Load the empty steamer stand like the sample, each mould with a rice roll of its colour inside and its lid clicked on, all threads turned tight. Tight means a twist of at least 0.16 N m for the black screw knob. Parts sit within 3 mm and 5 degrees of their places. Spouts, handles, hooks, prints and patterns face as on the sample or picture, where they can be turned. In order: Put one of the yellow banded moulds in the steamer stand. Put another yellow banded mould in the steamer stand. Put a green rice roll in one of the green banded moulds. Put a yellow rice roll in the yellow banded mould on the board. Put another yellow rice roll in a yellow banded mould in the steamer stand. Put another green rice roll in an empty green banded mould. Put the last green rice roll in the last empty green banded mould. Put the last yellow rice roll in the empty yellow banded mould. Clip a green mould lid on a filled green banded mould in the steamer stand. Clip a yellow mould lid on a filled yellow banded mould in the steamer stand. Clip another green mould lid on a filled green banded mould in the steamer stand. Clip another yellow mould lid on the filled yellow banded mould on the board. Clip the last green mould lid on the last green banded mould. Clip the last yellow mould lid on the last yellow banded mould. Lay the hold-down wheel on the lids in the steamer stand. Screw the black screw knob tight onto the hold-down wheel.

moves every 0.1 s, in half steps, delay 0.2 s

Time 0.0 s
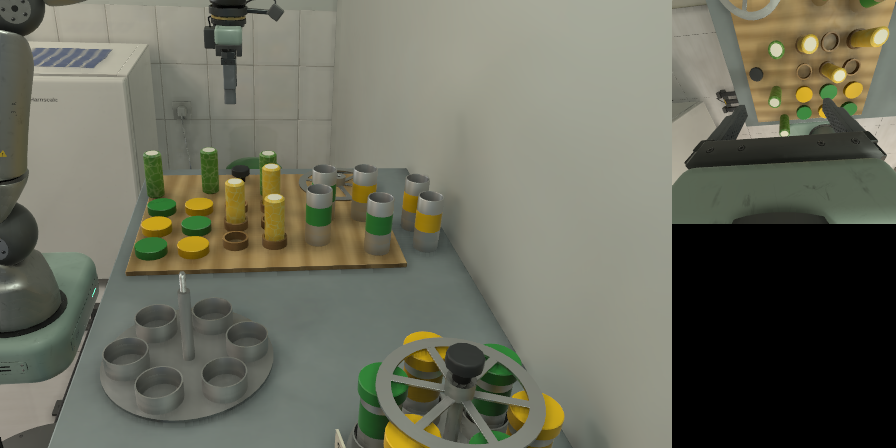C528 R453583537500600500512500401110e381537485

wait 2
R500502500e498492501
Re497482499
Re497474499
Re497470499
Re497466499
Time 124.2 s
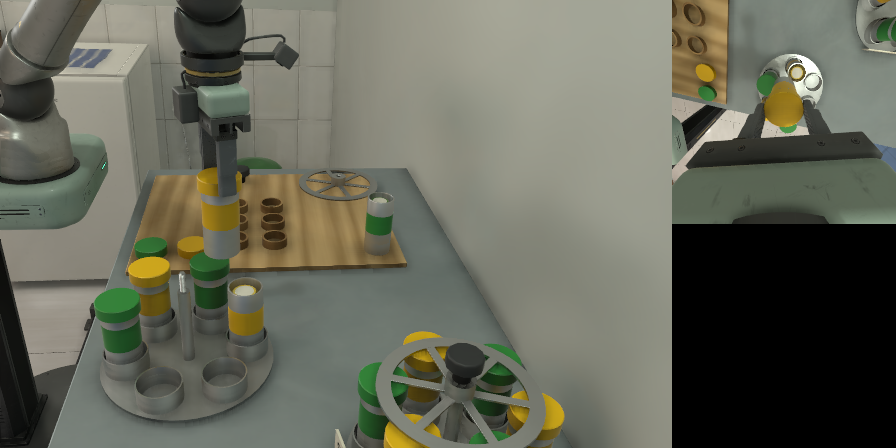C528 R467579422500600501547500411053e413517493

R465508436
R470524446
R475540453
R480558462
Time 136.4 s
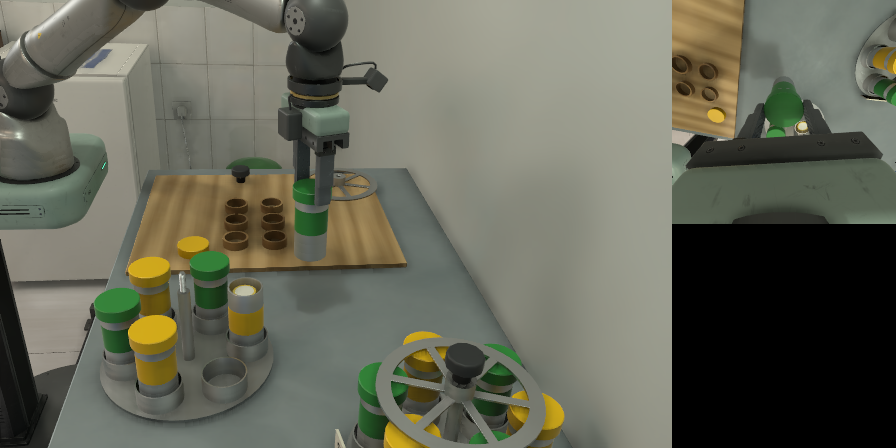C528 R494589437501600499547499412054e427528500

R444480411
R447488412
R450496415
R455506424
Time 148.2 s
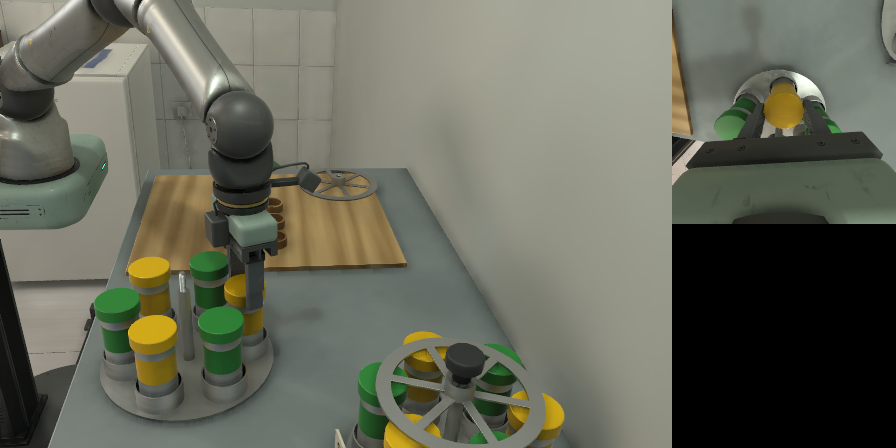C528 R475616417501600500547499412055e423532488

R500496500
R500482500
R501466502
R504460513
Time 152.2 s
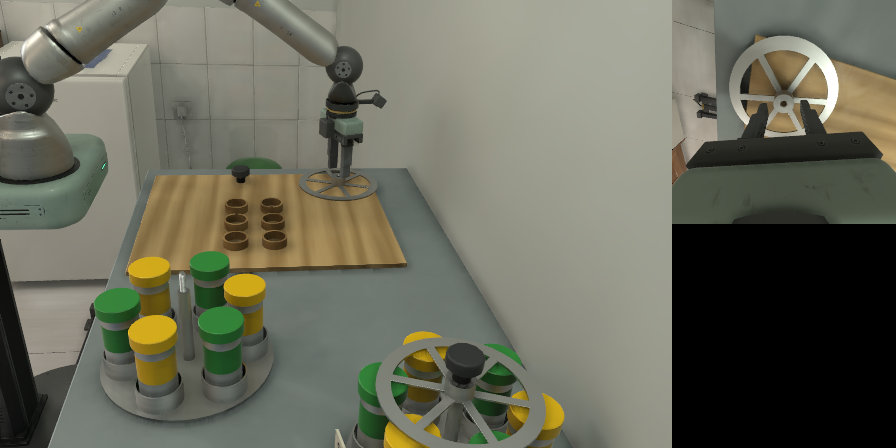C528 R508632559500600500546500411046e428529561

R500514500
R500506500
hold
hold
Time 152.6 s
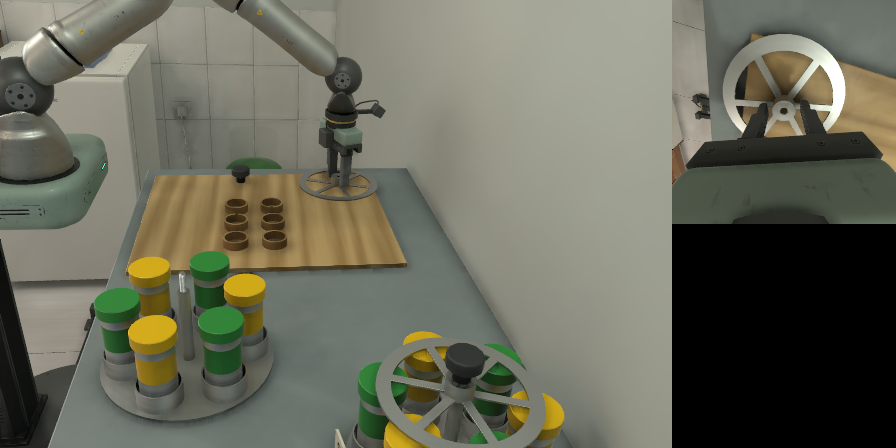C528 R508637559500600500547500411046e430532562

R500498500500500500460
R500500500500500500460
R500500500500500500462
hold
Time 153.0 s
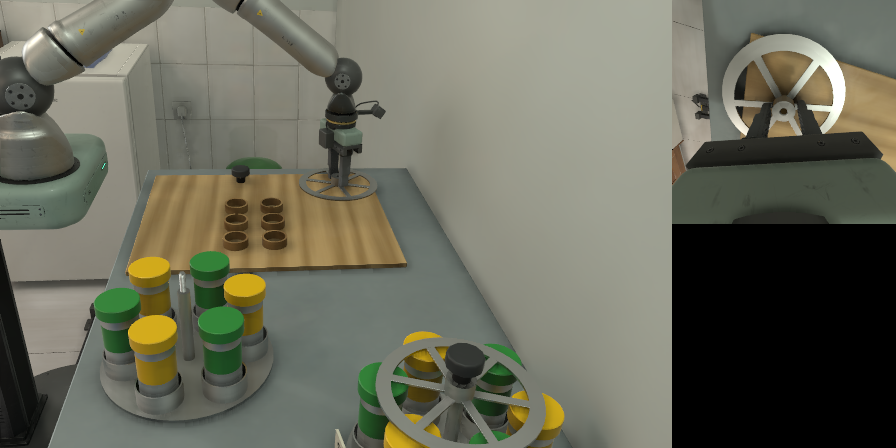C528 R508637559500600500547500411031e430532561

R500498500
R499488498
R496474489
R487464464500496500500
R478460438500494500500
R471460417500494500500
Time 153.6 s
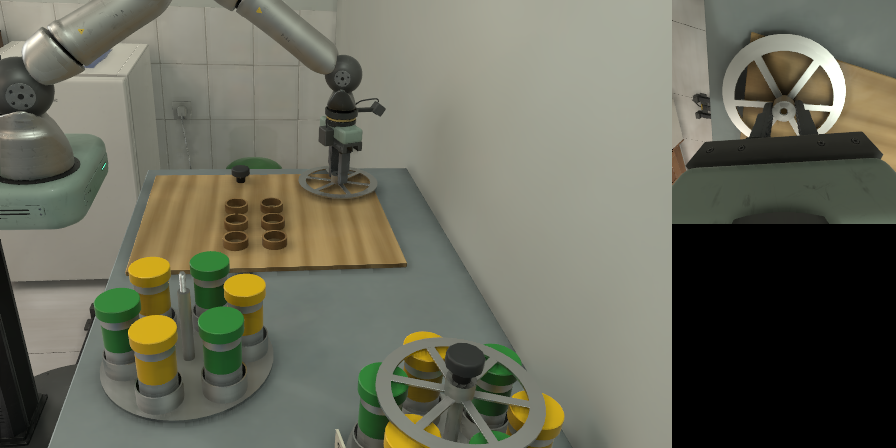C528 R508635559500600500547500412031e429530561

R467462408500494500500
R466466406500492500500e479464460
R466468406498490501500
R466470406498492501500
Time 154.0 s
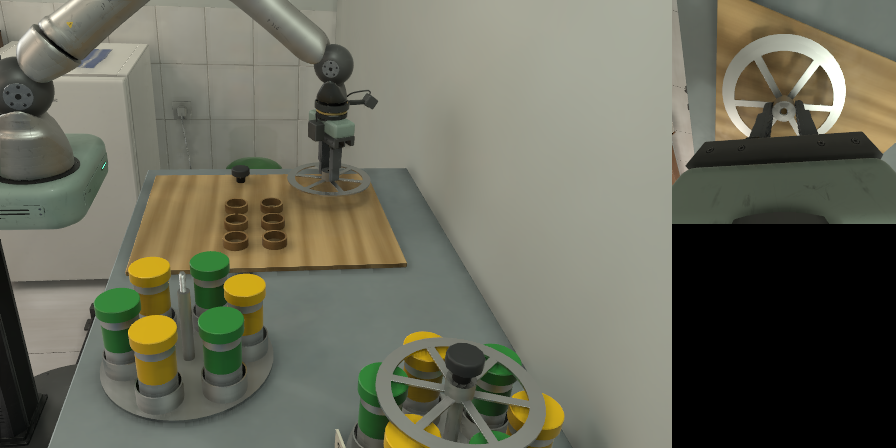C528 R502626541500600500551500414031e425521552

R467468403500492500500
R467470403500492500500
R466470406500492500500
R465472404500490500500
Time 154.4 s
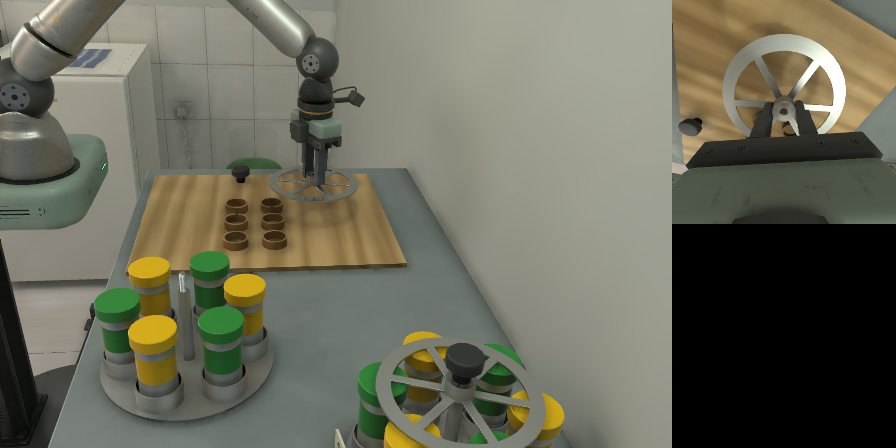C528 R494620520500600500557500418031e420514542

R465472404500490500500
R465472404498490501500
R466472406498490501500e489490464
R468474405500492500500e490494463
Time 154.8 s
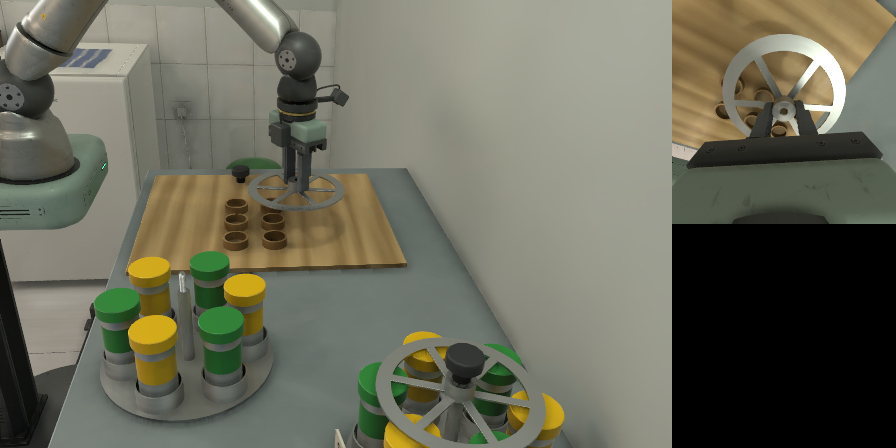C528 R487614501500600500562500422031e415509532

R467474403500492500500e491496459
R465472404500490500500
R465474404500490500500
R465476404500492500500
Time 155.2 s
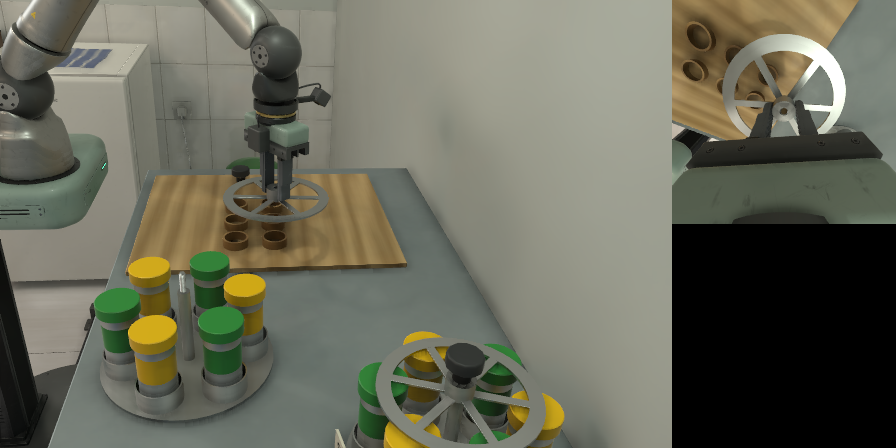C528 R479608477500600500568500427031e413507523

R465476404500492500500
R465476404498490501500
R467478403498490501500
R467480403500492500500
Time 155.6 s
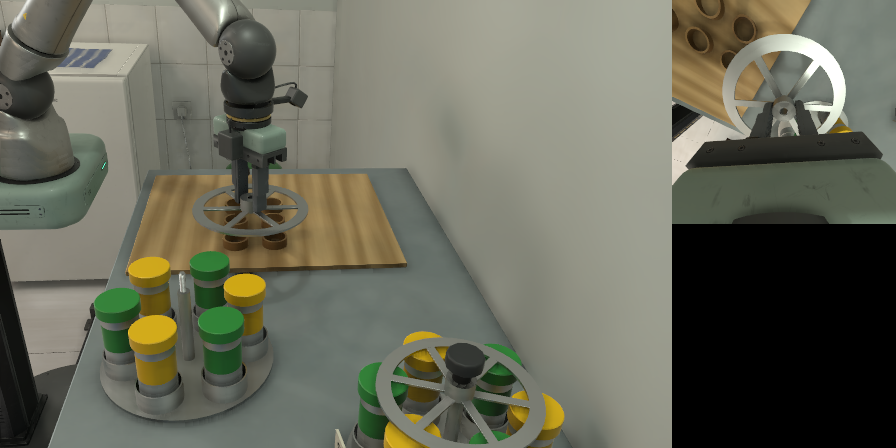C528 R471603455500600500574500432031e411508512

R465482402500492500500
R465486402500492500500e503524449
R466490406500492500500
R471498417499494498500
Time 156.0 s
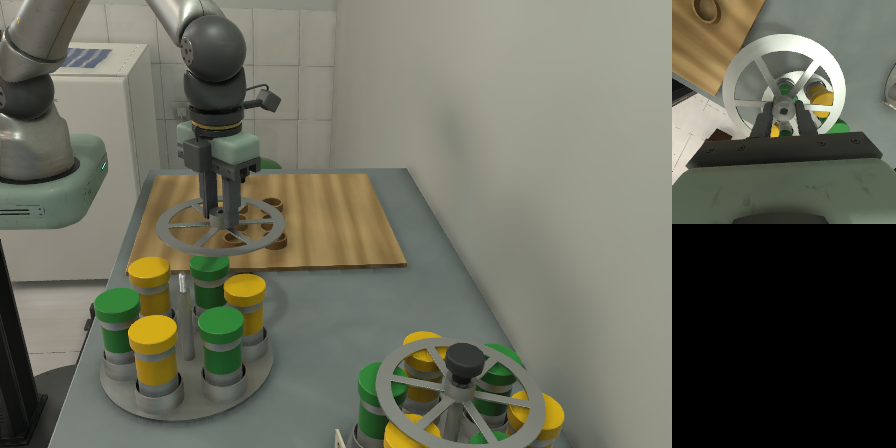C528 R463598433500600500578500438031e410511501

R474506431497496499500
R484514457498496501500
R493518479
R498512492
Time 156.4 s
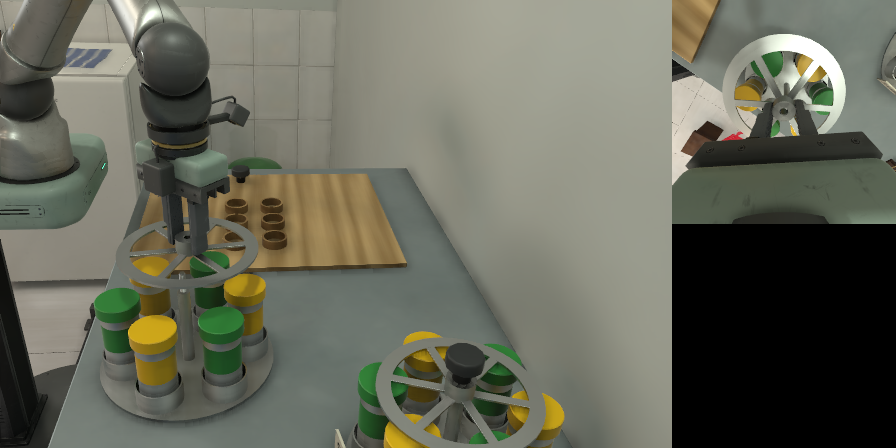C528 R456598414500600500581500442031e410517489

hold
hold
hold
R500510500
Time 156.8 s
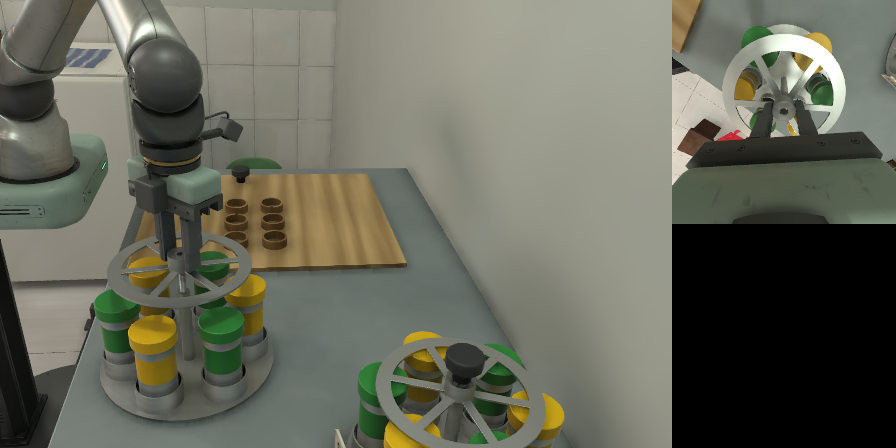C528 R455601412500600500582500443031e411519487

R498522501502500499500
R498530501
R501532502
R501526502
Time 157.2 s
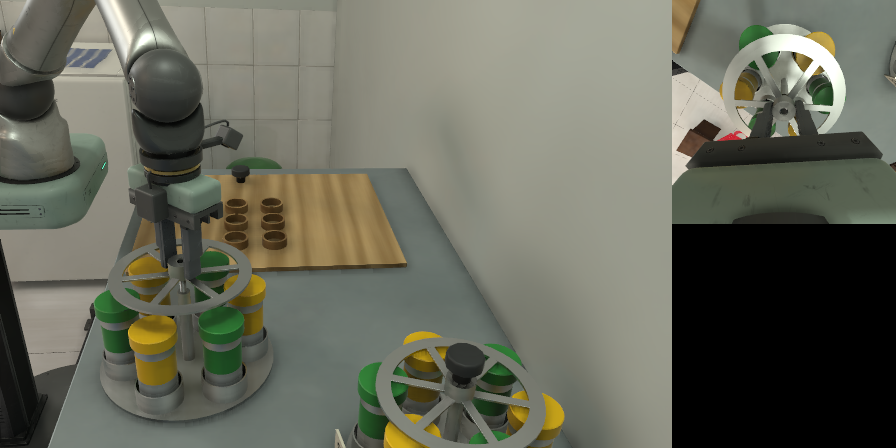C528 R455605411500600500582500443031e411520486

R500520500500500500515
R500510500
hold
hold
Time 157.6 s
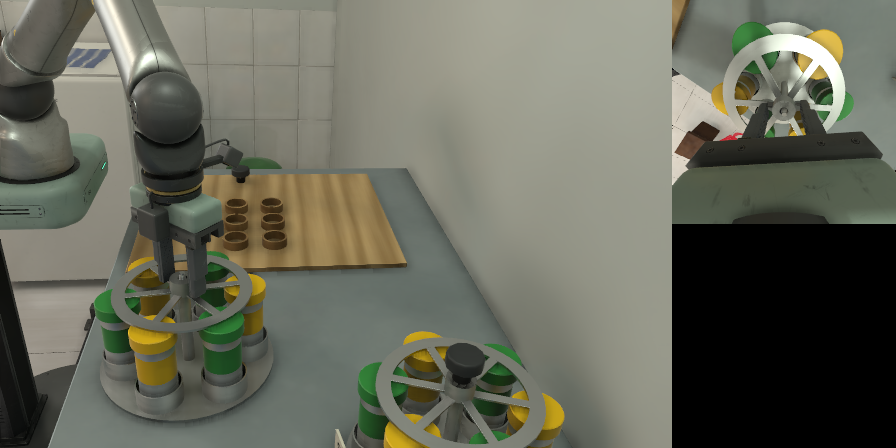C528 R455610412500600500582500443045e412522485

R498498501
R498484501
R499468503
R501466516500498500500
R501472537500496500507
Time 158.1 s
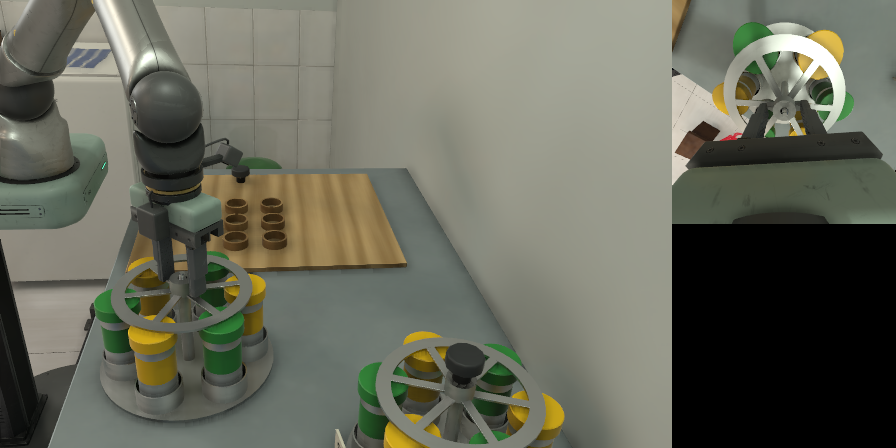C528 R455609412500600500582500443046e412521485

R500482565500494500500
R499494589500490500500e485454564
R499502601500488500500
R500506605500488500500
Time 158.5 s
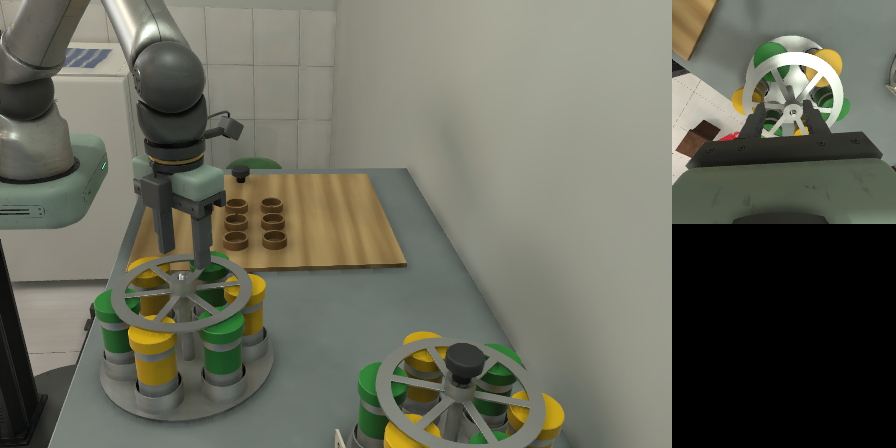C528 R455603418500600500583500444053e409515492

R498508606500488500500
R498510608501488502500
R500510607501488502500
R500512605500488500500
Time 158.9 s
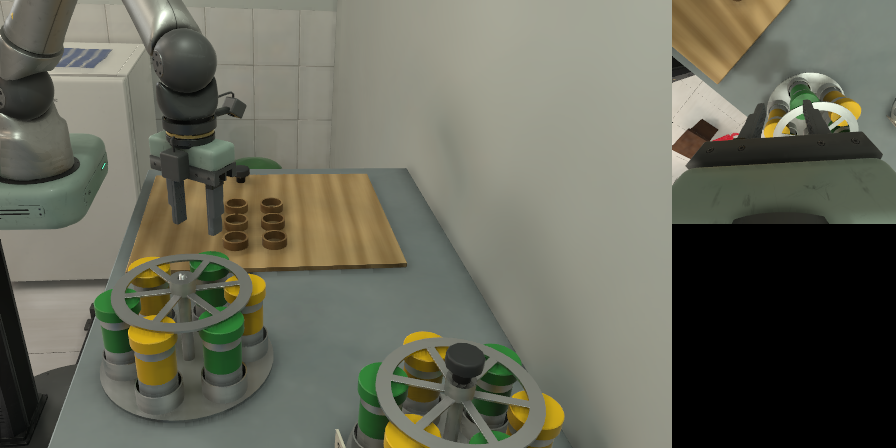C528 R455604443501600500588499453053e404505506

R498512606500486500500
R498512606502486499500
R500514605502486499500
R500514605501486502500
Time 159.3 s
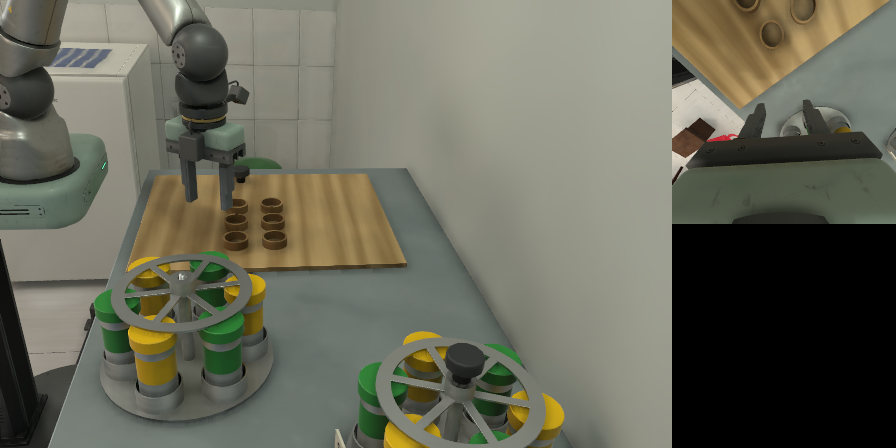C528 R455607467500600500593500462053e397499517

R500514605501486502500
R498516606500486500500e484490536
R497516604500488500500e486492536
R500516605502488499500
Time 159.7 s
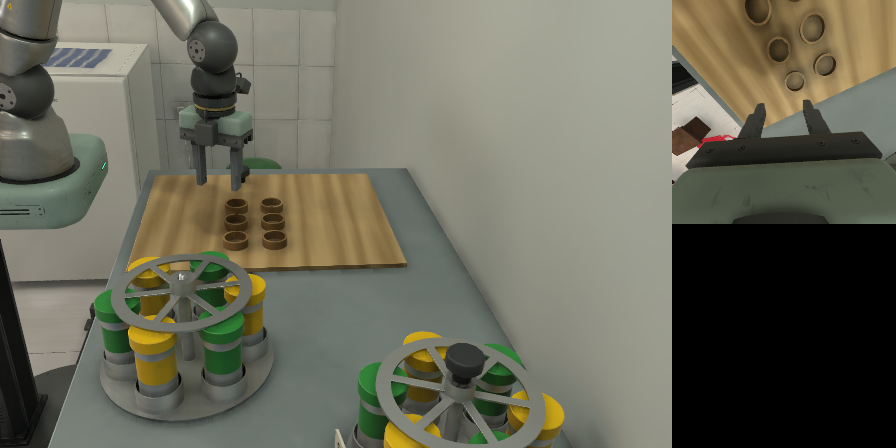C528 R455610488500600500596500471053e392495524

R500516605502486499500
R498516606500486500500
R500518605500488500500
R499518603503488501500
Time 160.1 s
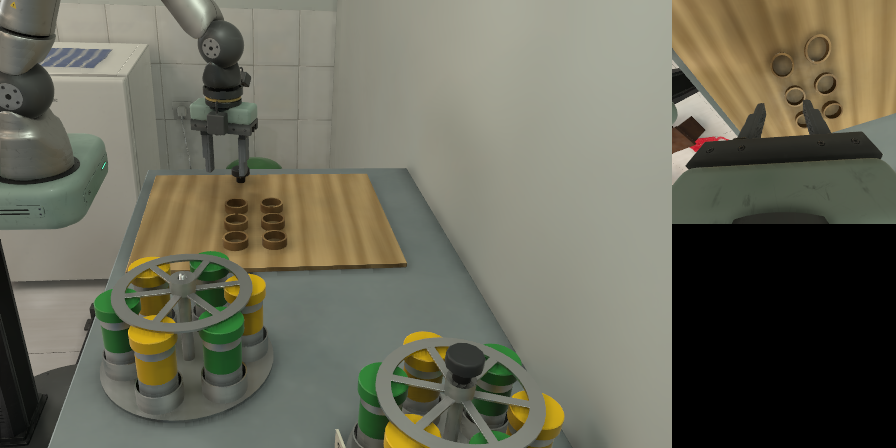C528 R454613512501600500598500481053e389494531

R499520603503488501500
R499522603500488500500
R500526599500490500500
R499528589500492500500
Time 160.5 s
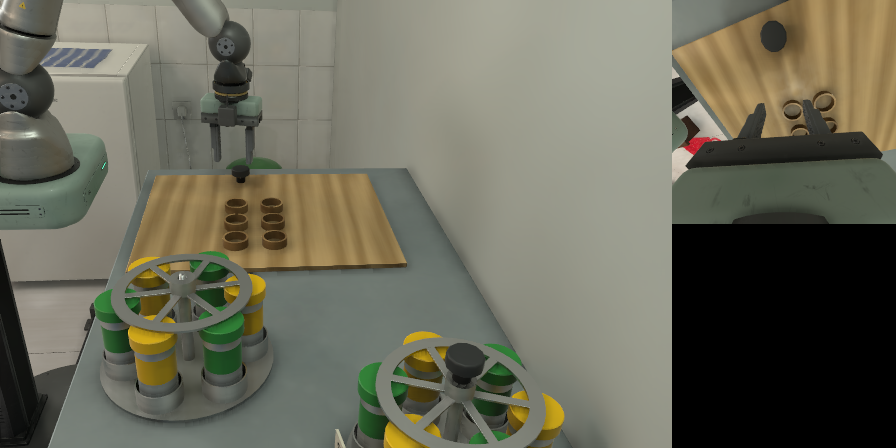C528 R454618538500600500600500492053e390495538

R500526559502494499500
R500524527
R501514508
hold
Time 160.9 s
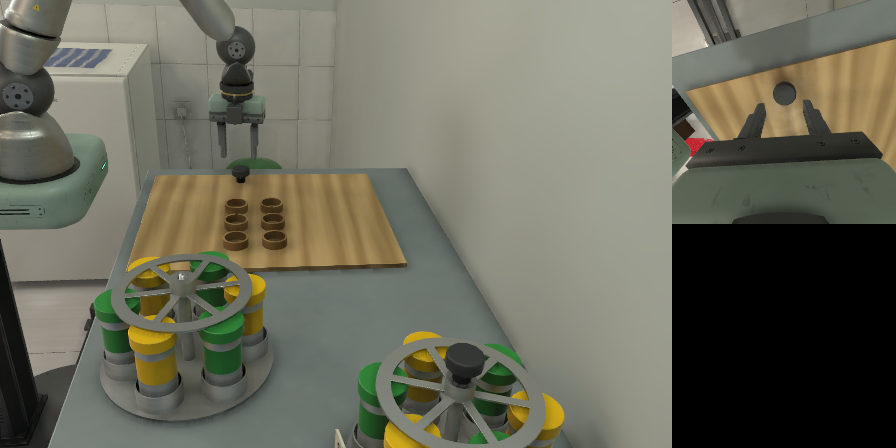C528 R454624557500600500600500499053e395497545

hold
hold
R500510500498498501500
R501522497
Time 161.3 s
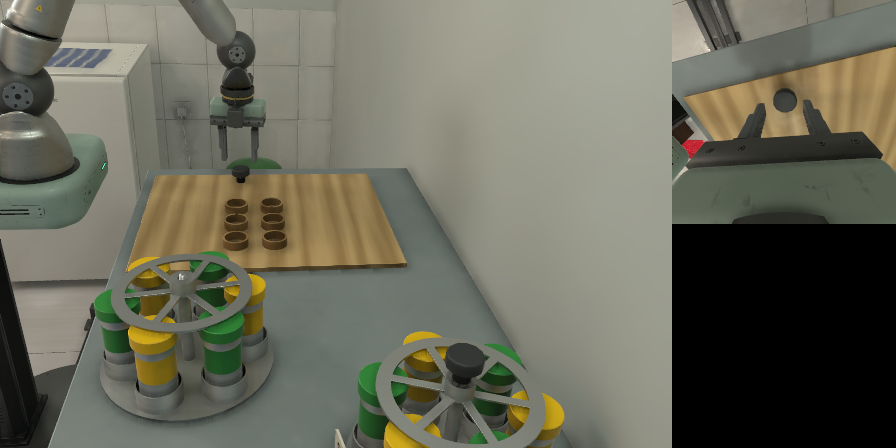C528 R454626558500600501600500499053e396498545

R501532497
R501536497
R500528500e517512514
R500516500
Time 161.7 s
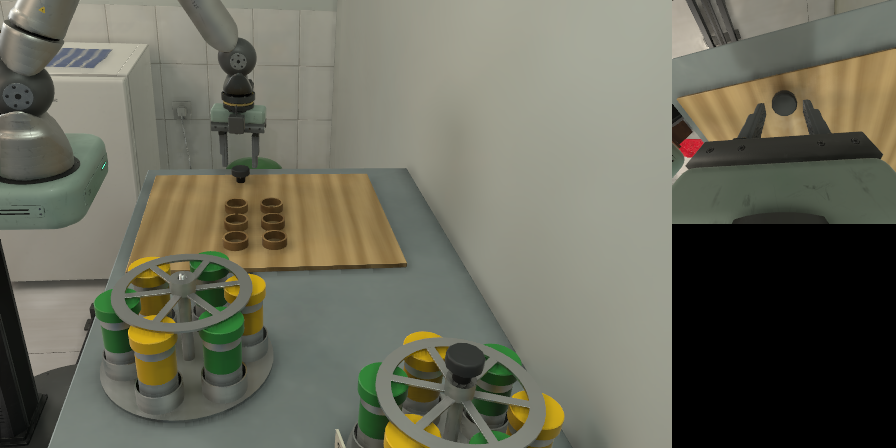C528 R454630558500600500600500500053e399500546

hold
hold
R502500499500500500460
R500500500500500500460
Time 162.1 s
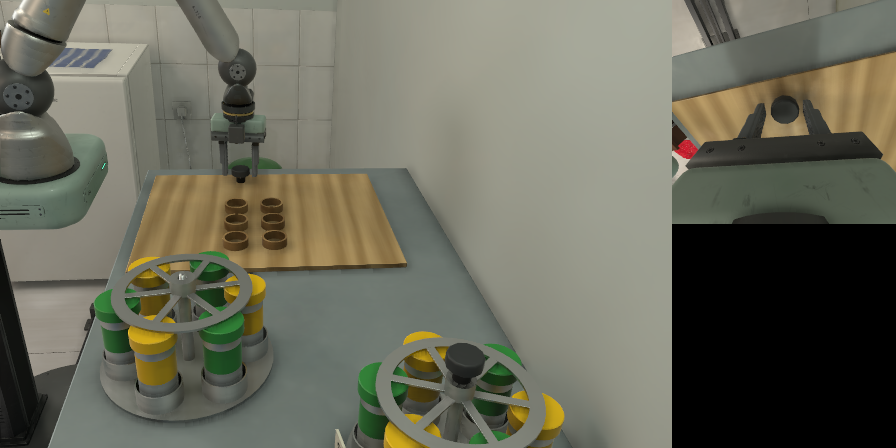C528 R454634558500600500600500500053e402502548

R500500500500500500460
R500500500500500500490
R500498500500500500490
R501488497500500500490
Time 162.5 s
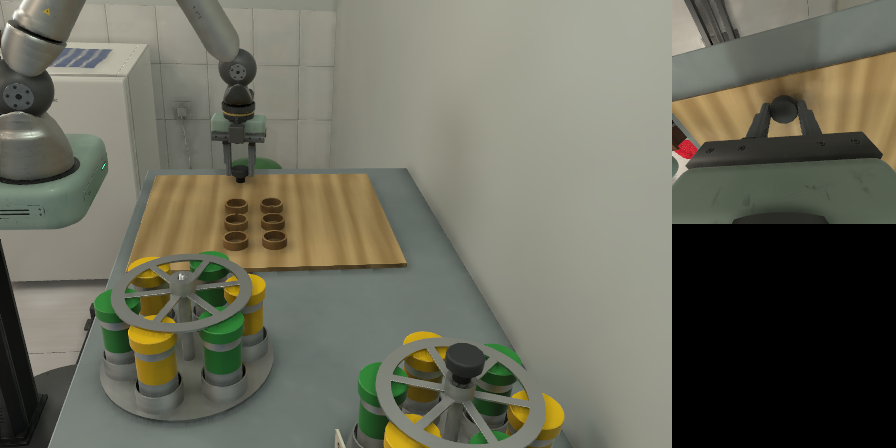C528 R454634557500600500600500500038e402502548

R501476489500498500500
R499468465500496500500
R500466439500492500500
R501466418500490500500
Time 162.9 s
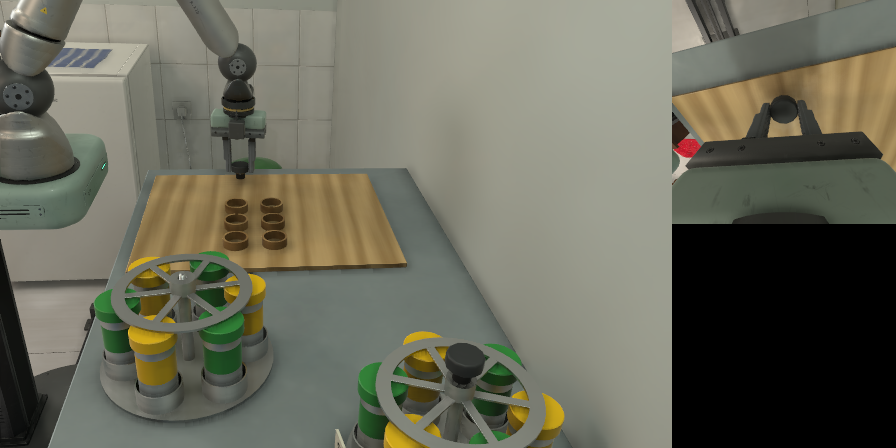C528 R454631556500600500600500501038e400501547

R501466405500488500500
R500468401500486500500
R500470401498486501500
R501472399498486501500
